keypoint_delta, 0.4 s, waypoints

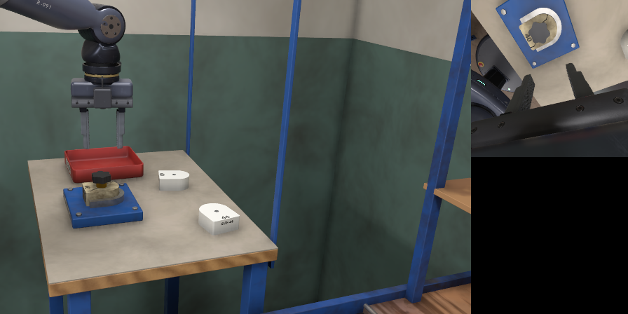R -236 330 995, 1 100 -1, 97 0 25, 51. Camera 1296, 2 33 94, 100 -7 0

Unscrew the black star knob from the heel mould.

R481551546498499526502499477
